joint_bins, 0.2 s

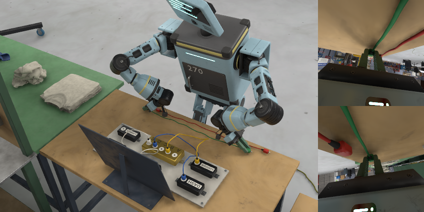R joints 106 25 -136 128 -105 102 21, 269 -295 24, -1 -75 -66, 100 -2 0, 17. L joints 102 39 -133 129 -118 108 10, 277 350 22, 1 76 -65, -100 2 0, 17. Torso joints 476. Base. Camera 1569 840 1419, -61 -48 -63, -57 82 -8

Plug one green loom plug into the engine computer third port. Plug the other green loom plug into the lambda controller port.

146 142 139 142 136 127 121 0 144 136 140 141 141 129 120 0 128 128 128 128
